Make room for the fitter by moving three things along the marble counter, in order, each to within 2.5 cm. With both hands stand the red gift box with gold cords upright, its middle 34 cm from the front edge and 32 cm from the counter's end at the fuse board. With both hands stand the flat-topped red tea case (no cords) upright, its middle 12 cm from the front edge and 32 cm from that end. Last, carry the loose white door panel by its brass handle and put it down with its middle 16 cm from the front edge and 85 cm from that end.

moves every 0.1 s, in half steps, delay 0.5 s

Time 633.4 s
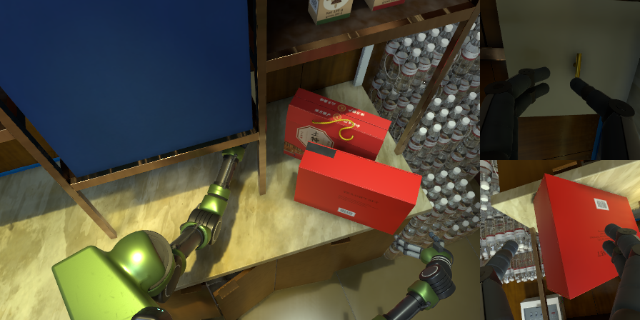C559 R629844371479562575402487483112t500435645i512564647m488564647e553800275 L475843512487519597500598481025t500522645i512479646m488479647e451824379

hold
hold
R498502496 L499502497
R498516496e505508503 L498516496e502512504
R498534496e505524503 L498534496e502530504
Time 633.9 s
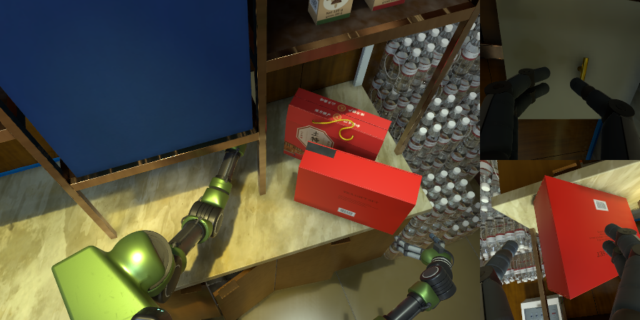C559 R629844370479562575402487483112t500435645i512564647m488564647e553800274 L475843515483519597505598481025t500522645i512479646m488479647e453819383

R498550496e505540503 L498548496e502546504
R498552496e505546503 L499552497e502550504
R498544496e503544502 L499544497e502548504
R498526496e503528502 L499526497e502530504
hold
hold
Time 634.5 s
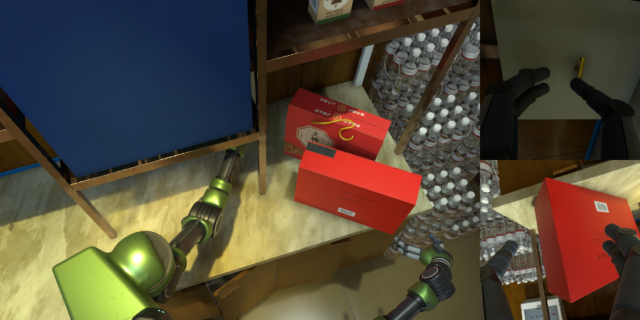C559 R629848370479562575402487483112t500435645i512564647m488564647e553803275 L475846515483519597504598481025t500522645i512479646m488479647e453823383

hold
L497502505489498498500
L497504515481496497500
L492504526485496497500
L489504531497496501500
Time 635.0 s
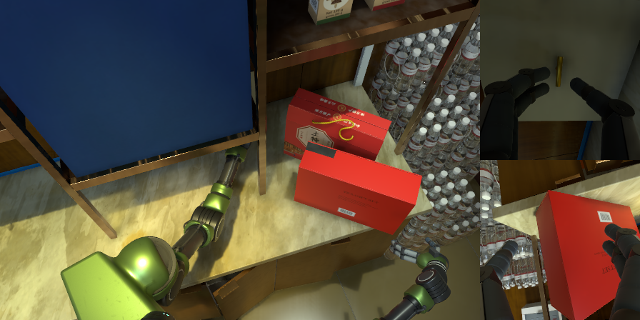C559 R629855370479562575402487483112t500435645i512564647m488564647e553810274 L475854515483519597504598481025t500522645i512479646m488479647e453830383

L487504530509498501500
L489500524515500503500
R496498495 L491500521
L493500522
L495502523
